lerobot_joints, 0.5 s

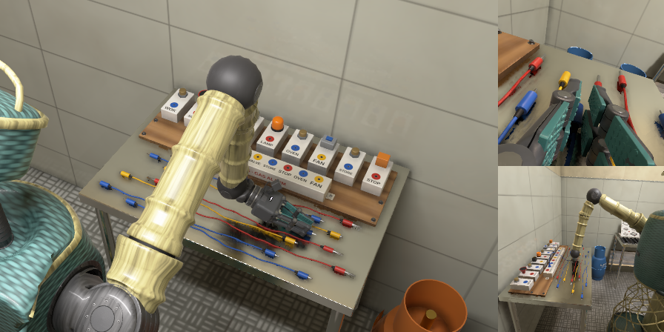R joints 120 -1 8 109 -88 -78 -10, 681 -359 887, 10 -94 -32, -100 -10 -1, 12. Torso joints 649. Base. Camera -319 -665 2198, 62 30 -72, 47 -88 4
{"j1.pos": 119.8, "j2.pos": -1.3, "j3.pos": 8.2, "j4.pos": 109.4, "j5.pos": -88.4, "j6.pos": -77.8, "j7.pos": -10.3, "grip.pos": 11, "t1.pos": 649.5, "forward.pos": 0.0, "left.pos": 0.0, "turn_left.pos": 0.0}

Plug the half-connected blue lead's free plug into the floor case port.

{"j1.pos": 130.4, "j2.pos": 1.0, "j3.pos": 15.2, "j4.pos": 108.9, "j5.pos": -75.1, "j6.pos": -80.9, "j7.pos": -6.1, "grip.pos": 0, "t1.pos": 650.3, "forward.pos": -0.1, "left.pos": 0.0, "turn_left.pos": 0.0}
